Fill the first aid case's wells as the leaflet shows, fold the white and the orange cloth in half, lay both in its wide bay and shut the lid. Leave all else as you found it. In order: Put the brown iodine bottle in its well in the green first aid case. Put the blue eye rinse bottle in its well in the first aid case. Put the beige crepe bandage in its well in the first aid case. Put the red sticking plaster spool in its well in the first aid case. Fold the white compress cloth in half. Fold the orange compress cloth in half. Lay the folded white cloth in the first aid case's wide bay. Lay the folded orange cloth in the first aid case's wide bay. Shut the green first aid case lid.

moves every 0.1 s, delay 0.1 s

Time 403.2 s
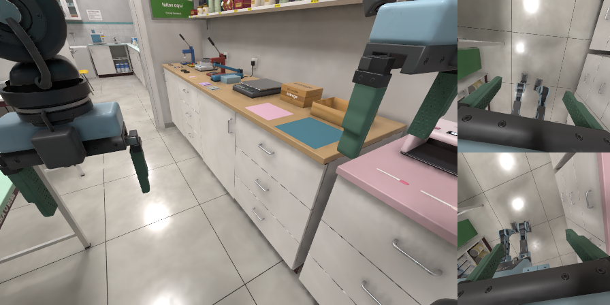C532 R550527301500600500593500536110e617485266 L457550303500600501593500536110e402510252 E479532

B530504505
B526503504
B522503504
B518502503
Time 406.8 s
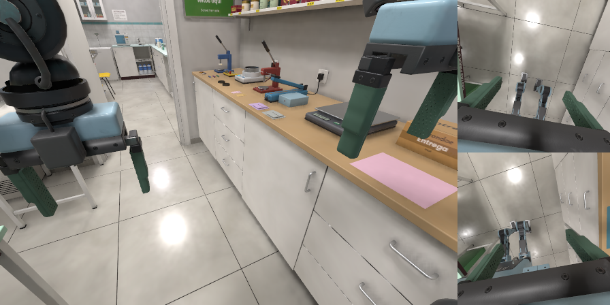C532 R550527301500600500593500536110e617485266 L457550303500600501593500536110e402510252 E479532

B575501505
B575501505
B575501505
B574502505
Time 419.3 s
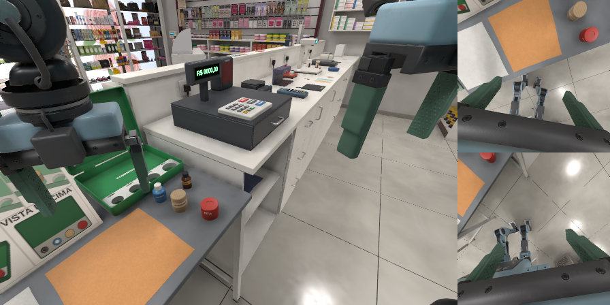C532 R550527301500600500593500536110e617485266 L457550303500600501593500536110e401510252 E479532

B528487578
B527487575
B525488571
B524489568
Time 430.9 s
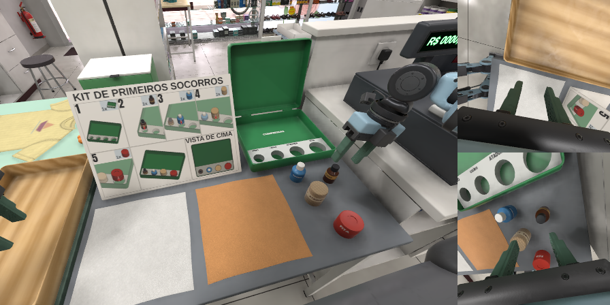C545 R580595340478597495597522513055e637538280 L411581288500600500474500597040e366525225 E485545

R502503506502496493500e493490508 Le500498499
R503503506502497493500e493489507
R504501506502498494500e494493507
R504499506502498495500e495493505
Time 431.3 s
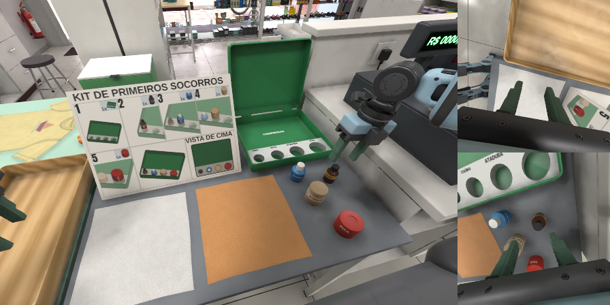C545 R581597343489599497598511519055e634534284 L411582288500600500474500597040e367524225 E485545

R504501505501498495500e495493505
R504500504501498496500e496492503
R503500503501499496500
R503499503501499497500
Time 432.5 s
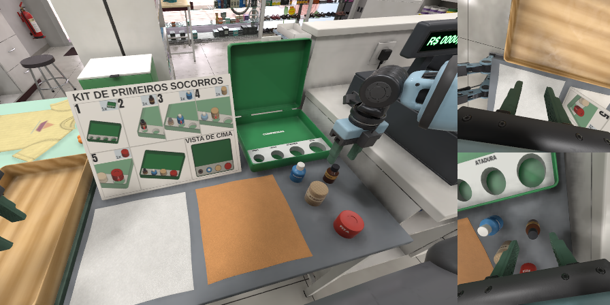C545 R582602345500600500597500524055e631531287 L411582288500600500474500597040e367524225 E485545

R500528500
R501527500500500500500
R500524500
R500520500
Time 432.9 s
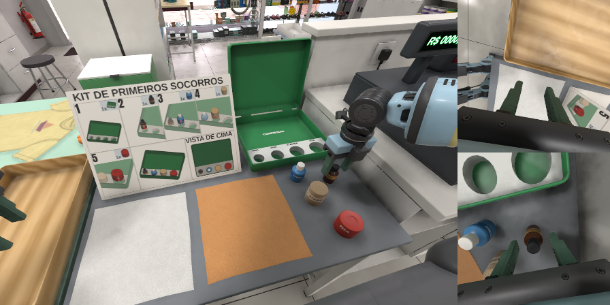C545 R582614345500600500597500524055e630535289 L411581288500600500474500597040e367524225 E485545

R500511500
hold
hold
R500500500500500500473
hold
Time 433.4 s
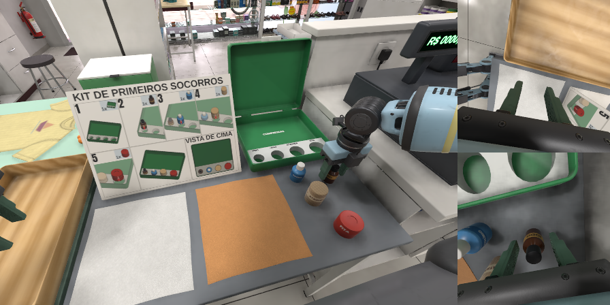C545 R581618345500600500597500524055e629536290 L411581288500600500474500597040e367524225 E485545

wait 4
R500499500500500500493
R500499500500500500504
hold
R500500500
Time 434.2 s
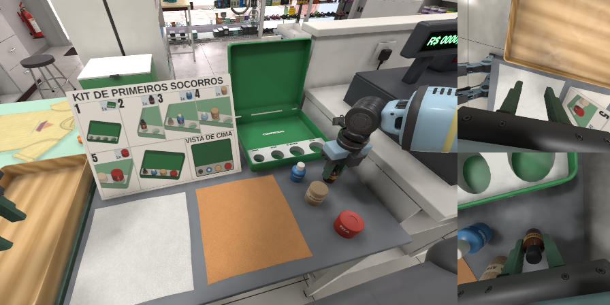C545 R581618345500600500597500524033e629536290 L411581288500600500474500597040e367524225 E485545

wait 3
R500488500
R500475500
R498463500
R495459501
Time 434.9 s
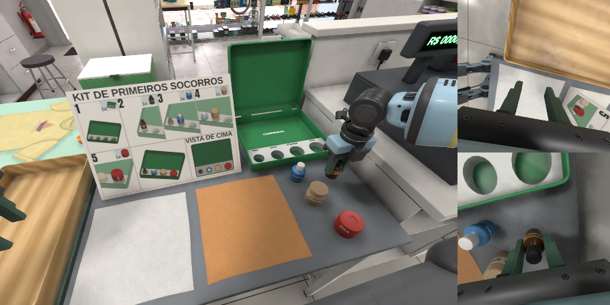C545 R581611345500600500597500524033e630535289 L411581288500600500474500597040e367524225 E485545

R481465506e490484508
R467477511
R458489514
R454497514
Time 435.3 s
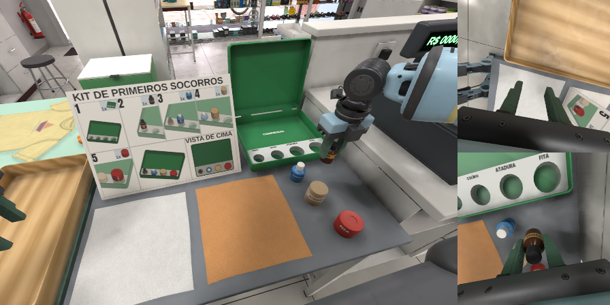C545 R571597349500600500597500524033e626529293 L411581288500600500474500597040e367524225 E485545

R453500514
R453500515e461493525
R453500515
R453499515
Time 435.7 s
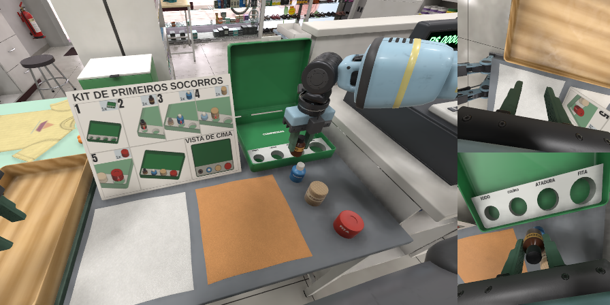C545 R551597355500600499597500524033e610527305 L411581288500600500474500597040e367524225 E485545

R453500514
R456502513
R466512510
R478521507e476509508
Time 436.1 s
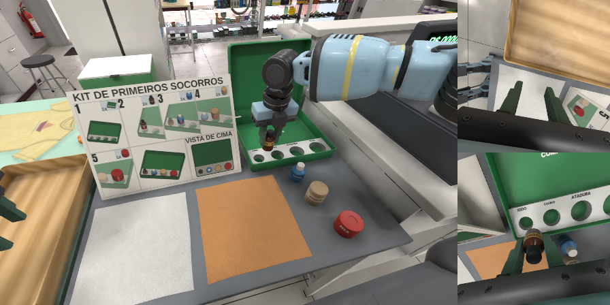C545 R531598361500600499597500524033e592528313 L411582288500600500474500597040e367524225 E485545

R490524504
R498521501
R501512500
hold
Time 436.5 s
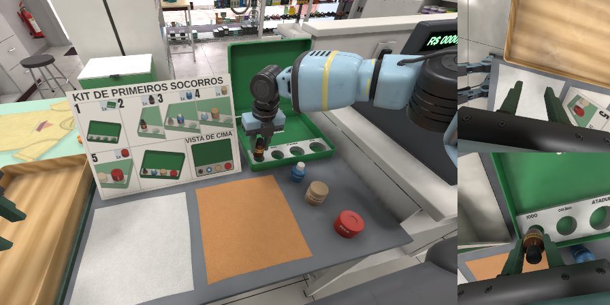C545 R527608362500600500597500524033e585532316 L411581288500600500474500597040e367524225 E485545

hold
R501500500
R502502500
R502504500
R502505501
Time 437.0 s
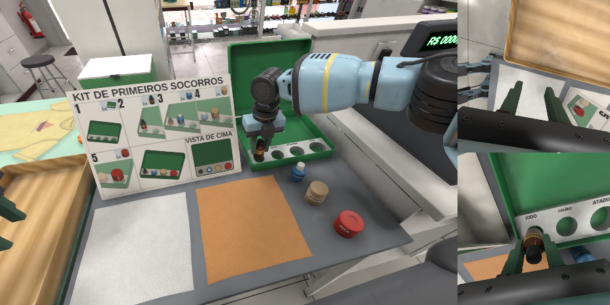C545 R527609362500600500597500524033e585533316 L411581288500600500474500597040e367524225 E485545

R503505501
R502505500
R500505500
R500505500
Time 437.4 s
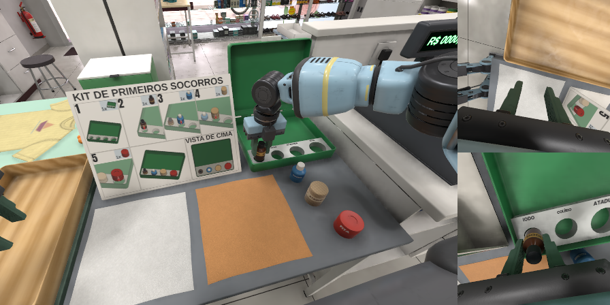C545 R528611363500600500597500524033e586534316 L411581288500600500474500597040e367524225 E485545

R500506500
R500506500
R500505500
R500505500
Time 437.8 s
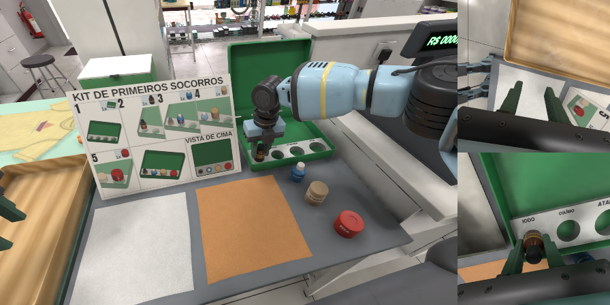C545 R528614363500600500597500524033e585535316 L411582288500600500474500597040e367524225 E485545

R500505500
R500505500
R500506500
R500506500
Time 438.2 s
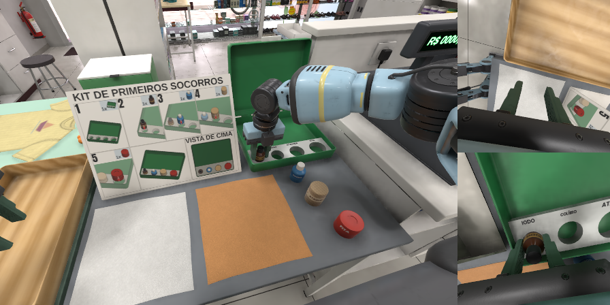C545 R528616363500600500597500524033e585537316 L411581288500600500474500597040e367524225 E485545

R500505500
R500500500
hold
hold
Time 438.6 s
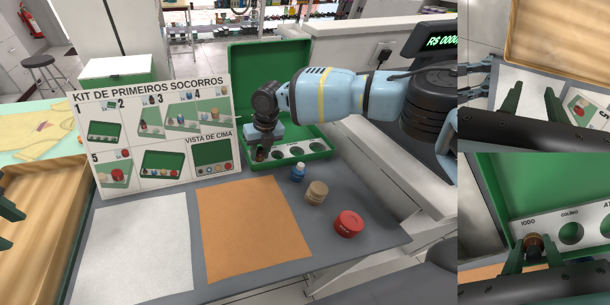C545 R528616363500600500597500524033e585537316 L411582288500600500474500597040e367524225 E485545

hold
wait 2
R500500500500500500510
R500500500500499500506
hold
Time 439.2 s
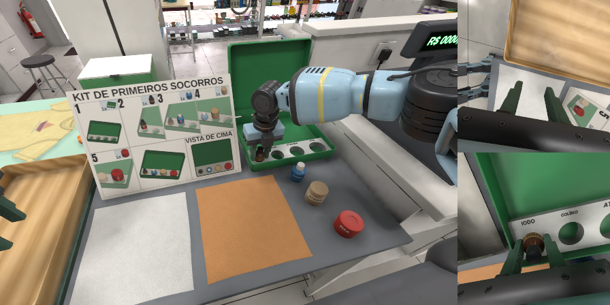C545 R528616363500600500597500524042e585537316 L411581288500600500474500597040e367524225 E485545

hold
R500499500
R500488500
R501475499500501500524
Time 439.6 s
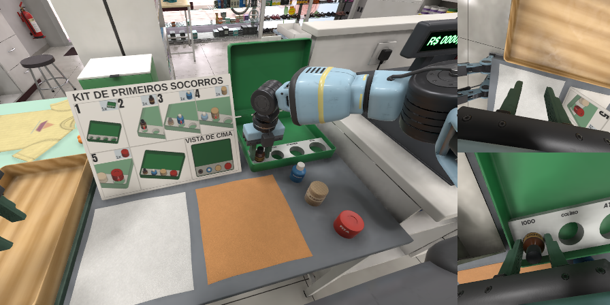C545 R528616363500600500597500525039e585537316 L411581288500600500474500597040e367524225 E485545

R506465496
R514463492
R528476485e533483488
R540494478e542491484
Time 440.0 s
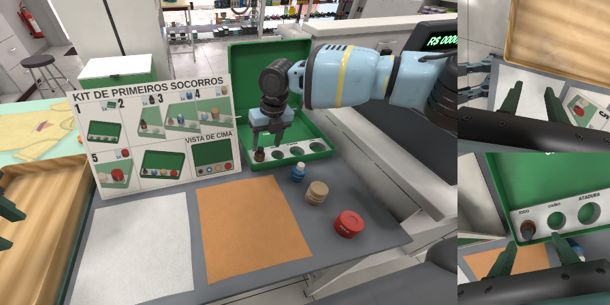C545 R533601360500600500597500524063e591531314 L411582288500600500474500597040e367524225 E485545

R545504476500499500500e546499479
R543505477e543501477
R535505480e535502480
R526503485e524503485
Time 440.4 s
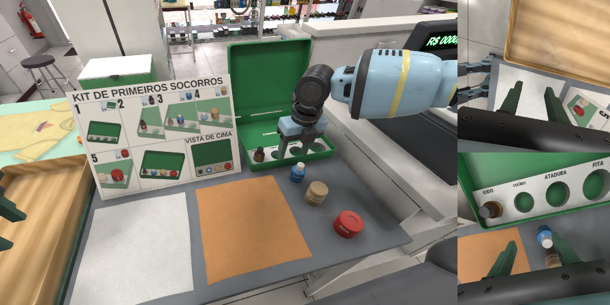C545 R549602351500600501597500525063e610529305 L411582288500600500474500597040e366524225 E485545

R514501493
hold
hold
hold
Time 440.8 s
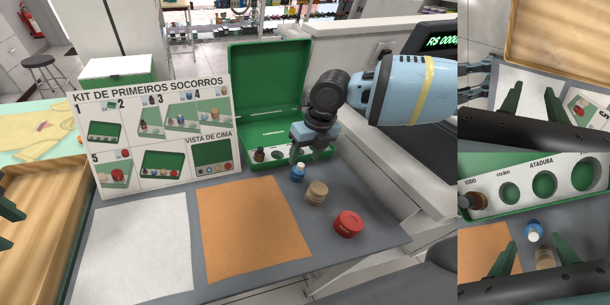C545 R556603347500600500597500525063e616530301 L411582288500600500474500597040e367524225 E485545

R500509500
R500519500500501500500
R500524500
R500525501
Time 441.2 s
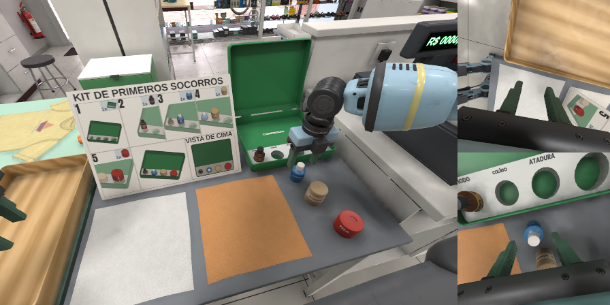C545 R556609347500600500597500524063e616531302 L411582288500600500474500597040e367524225 E485545

R500523501
R500519500
R499510500
hold
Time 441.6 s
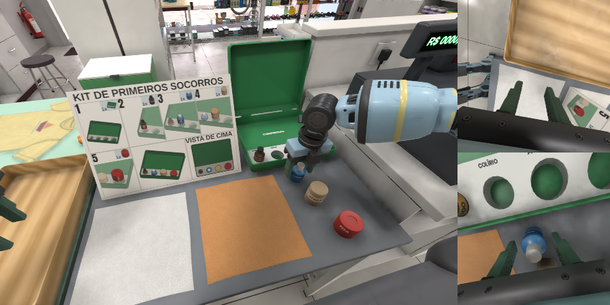C545 R556618347500600500597500524063e615536303 L411582288500600500474500597040e367524225 E485545

R500500500
R500500500500500500473
hold
R500500500
hold
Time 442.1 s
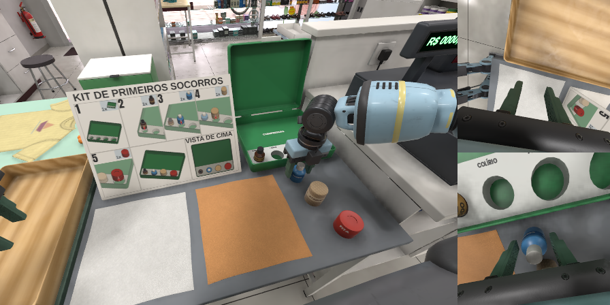C545 R556618347500600500597500524056e614536303 L411582288500600500474500597040e367524225 E485545

R500500500500500500493
hold
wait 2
R500489500e499492500
R499477500
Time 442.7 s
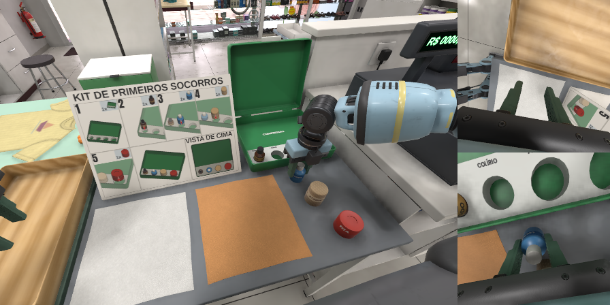C545 R556618347500600500597500524039e614536303 L411582288500600500474500597040e367524225 E485545

R496468504
R493466511
R485476524
R479490534e467496519
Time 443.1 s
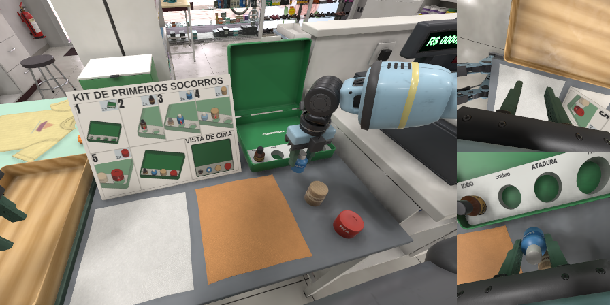C545 R555605349500600500597500524039e614531303 L411582288500600500474500597040e367524225 E485545

R477500536e462500520
R479505533
R487512521
R495515509
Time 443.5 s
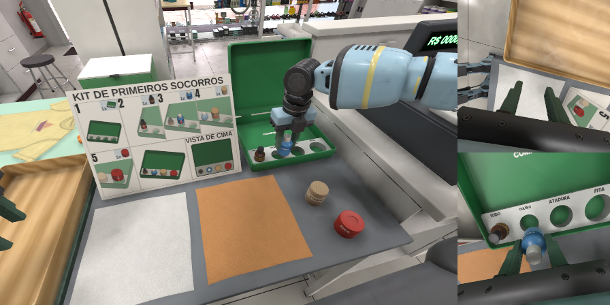C545 R546604364500600500597500524039e599531311 L411581288500600500474500597040e367524225 E485545

R499511503
hold
R500500500
hold
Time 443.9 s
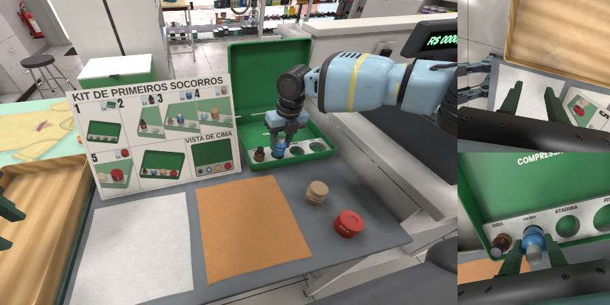C545 R544608367500600500597500524039e596534313 L411581288500600500474500597040e367524225 E485545

hold
R500502500
R499504499
R499505499
R500505500
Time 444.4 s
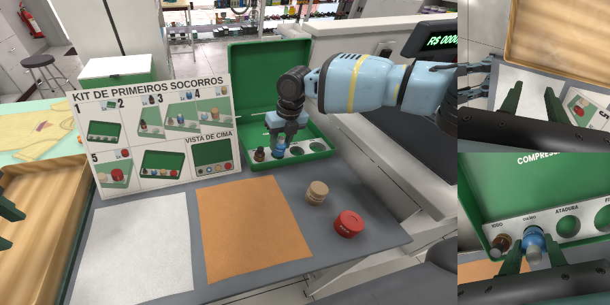C545 R544609367500600500597500524039e596534313 L411581288500600500474500597040e367524225 E485545

R501506500
R500506500
R500506500
R500505500
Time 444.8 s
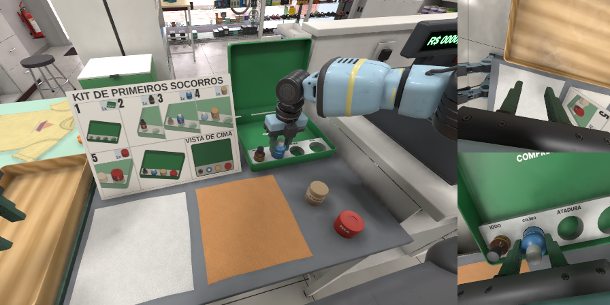C545 R544611367500600500597500524039e596535313 L411581288500600500474500597040e367524225 E485545

R500505500
R500505500
R500506500
R500506500
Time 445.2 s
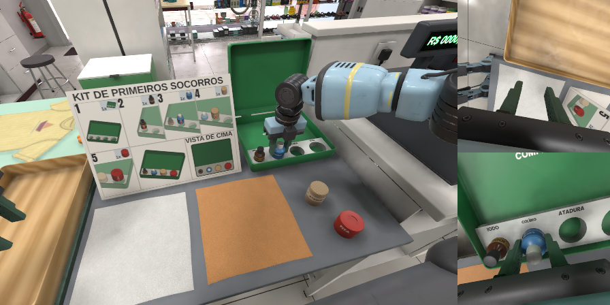C545 R544614367500600500597500524039e595537313 L411581288500600500474500597040e367524225 E485545

R500505499
R500505499
hold
R500500500
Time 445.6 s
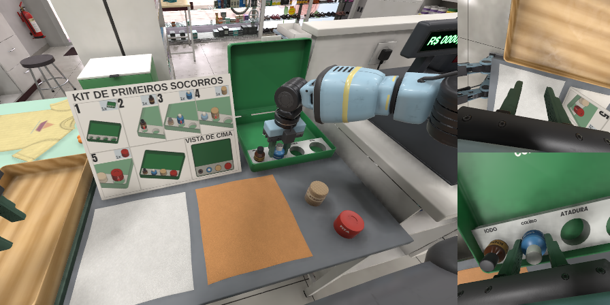C545 R544616366500600500597500524039e595538313 L411581288500600500474500597040e367524225 E485545

hold
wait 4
R501500500500500500510
R501500500500500499507
hold
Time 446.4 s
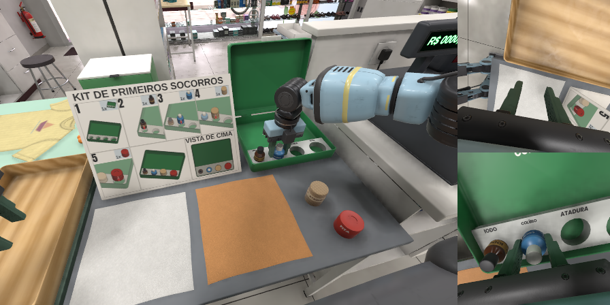C545 R544616366500600500597500524039e595538313 L411581288500600500474500597040e367524225 E485545

R499500500500500500500
R500499500
R500489500
R500476500500500500524
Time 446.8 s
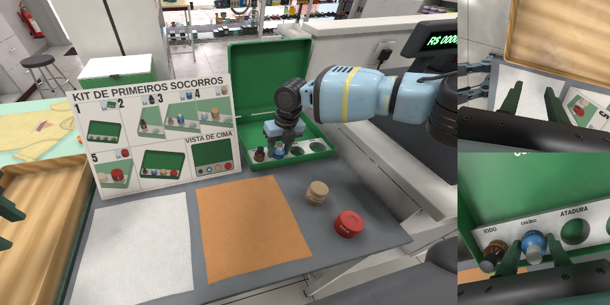C545 R544616366500600500597500524046e595538313 L411581288500600500474500597040e367524225 E485545

R502466495
R506461488
R513473474e527482487
R520492460e536490480
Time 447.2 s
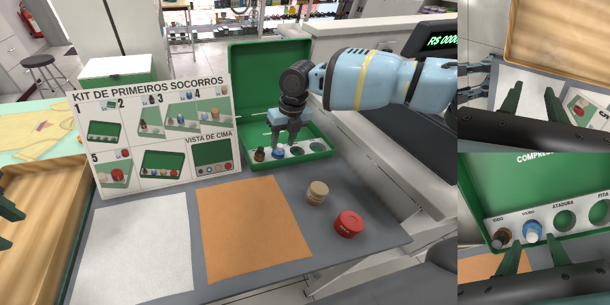C545 R545602364501600501597499524046e600532311 L411581288500600500474500597040e367524225 E485545

R524502454e540498477
R525504453e539501475
R524504453499500500500e537502473
R522504455
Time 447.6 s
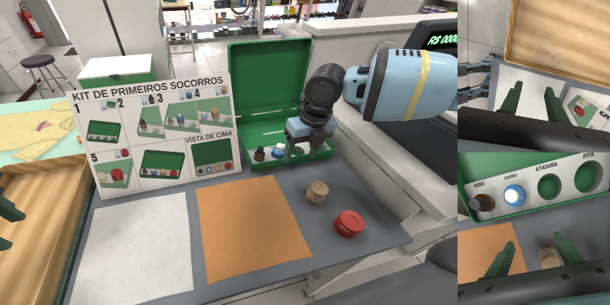C545 R555601345501600501597499524070e616529301 L411581288500600500474500597040e367524225 E485545

R519504463
R514502472
R508501484
hold
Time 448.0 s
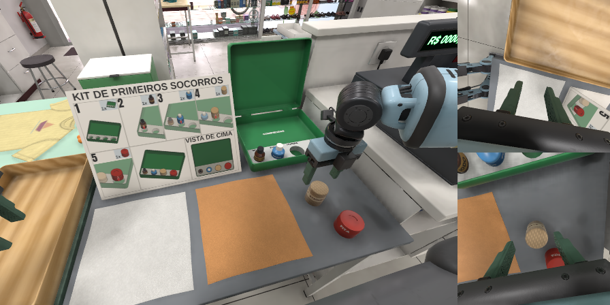C545 R563602328500600500597500524070e629532290 L411581288500600500474500597040e366524225 E485545

hold
hold
hold
R500509500
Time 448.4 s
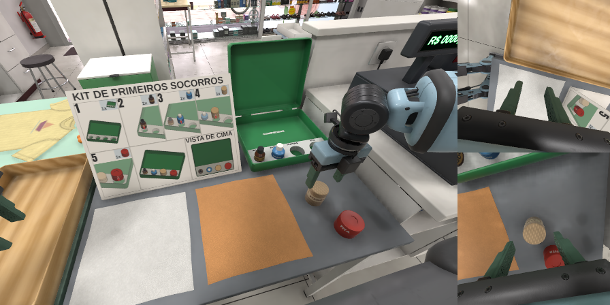C545 R564602327500600500597500524070e630532289 L411581288500600500474500597040e367524225 E485545

R500518501
R500523501
R500524501
R501521500
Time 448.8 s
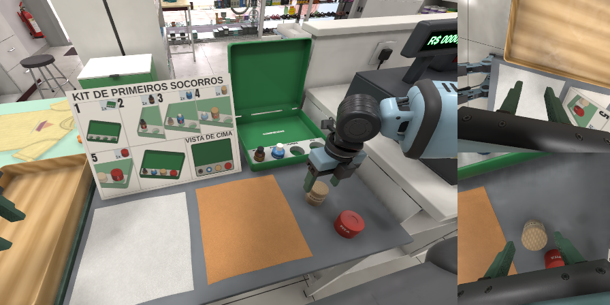C545 R564608327500600500597500524070e629534290 L411581288500600500474500597040e367524225 E485545

R501517500e499502502
R500510501
hold
hold
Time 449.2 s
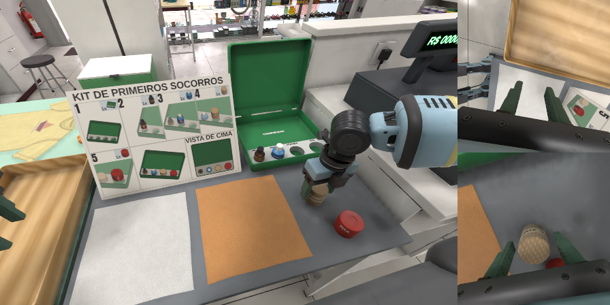C545 R564616328500600500597500524070e628536292 L411581288500600500474500597040e367524225 E485545

R500499499500500500473
hold
R500500500
hold
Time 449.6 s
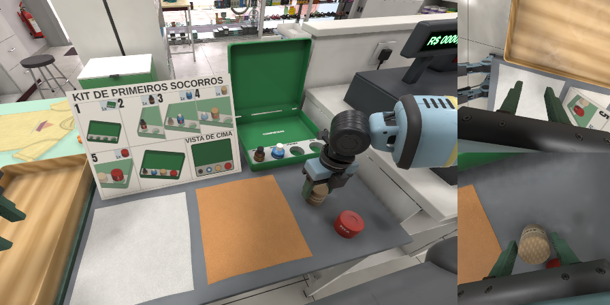C545 R564616327500600500597500524053e628536292 L411581288500600500474500597040e367524225 E485545

hold
hold
R500500500500500500494
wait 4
R500487500
R500473503500500501500
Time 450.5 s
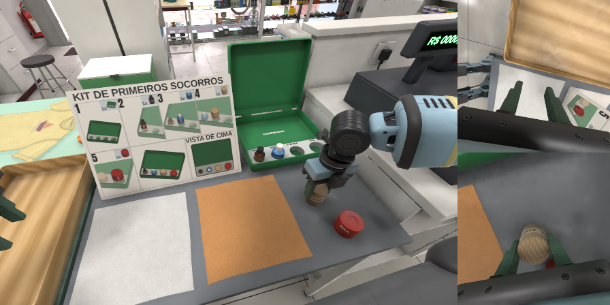C545 R564615327500600500597500524047e628536292 L411581288500600500474500597040e367524225 E485545

R499466513
R498466524
R497478539e483489515
R497493550e475491522
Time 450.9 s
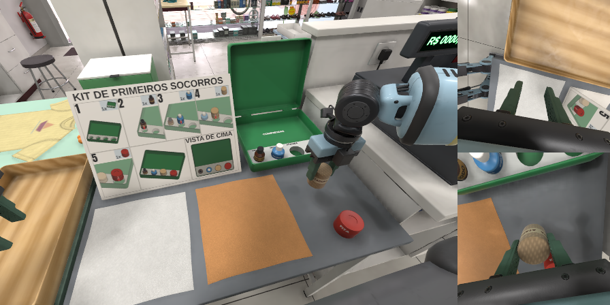C545 R563601335499600500597501524047e628532292 L411581288500600500474500597040e367524225 E485545

R497500553e472497524
R497501553e471501523
R497502552e468502523
R497504548e467505520
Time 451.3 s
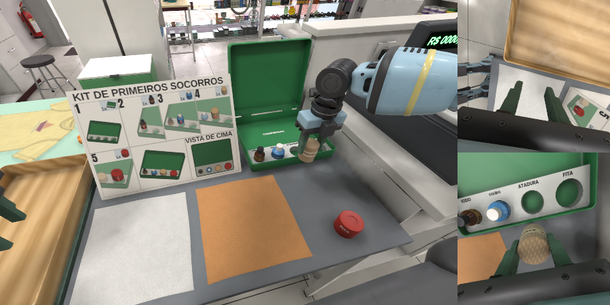C545 R562601356500600499597501524047e616531302 L411582288500600500474500597040e367524225 E485545

R498512533e476509515
R500518517e486509509
R501514506
R500503502
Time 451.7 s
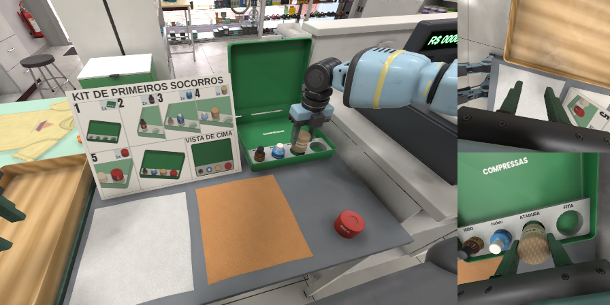C545 R562606371500600499597500524047e605533309 L411581288500600500474500597040e367524225 E485545

hold
hold
hold
R500503499
R500505499
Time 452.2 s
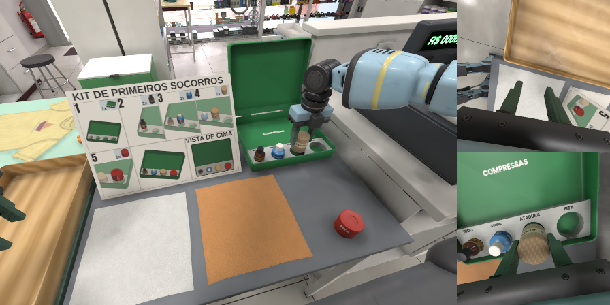C545 R561606371500600500597500524047e605534309 L411581288500600500474500597040e367524225 E485545

R500506499
R500506499
R500506500
R500505500
